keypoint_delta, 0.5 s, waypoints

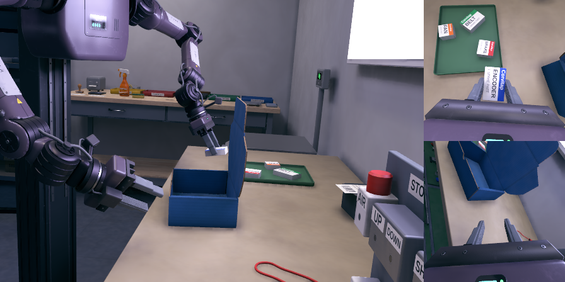R -112 298 829, 76 45 46, 61 -74 -28, 44. L 30 311 1399, 50 86 -11, -23 1 -97, 44. Base. Camera 408, 1 20 98, 100 -6 0

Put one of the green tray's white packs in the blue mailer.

R500500499 L416473306529491533501492518 B500500500
